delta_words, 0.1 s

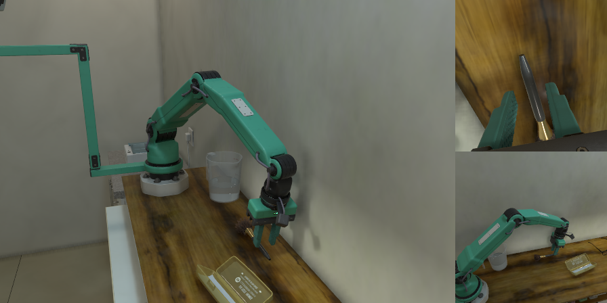R 94 526 884, -13 97 18, -94 -6 -35, 33. Camera 565, 0 31 95, 100 0 0

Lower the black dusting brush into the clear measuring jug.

R right 2 down 5 near 2 tipaway 0
